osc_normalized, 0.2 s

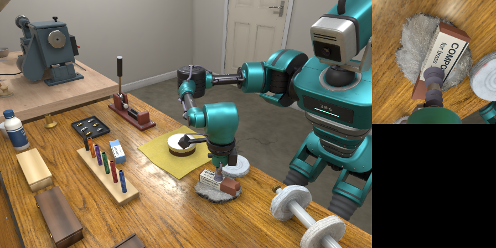R 459 -99 42, 0 0 -100, -63 -77 0, 40. Camera 853 246 508, -55 -67 -50, -76 64 -2

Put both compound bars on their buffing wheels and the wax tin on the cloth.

[0.002, -0.007, 0.018, 0.000, 0.000, 0.000, -1.00]
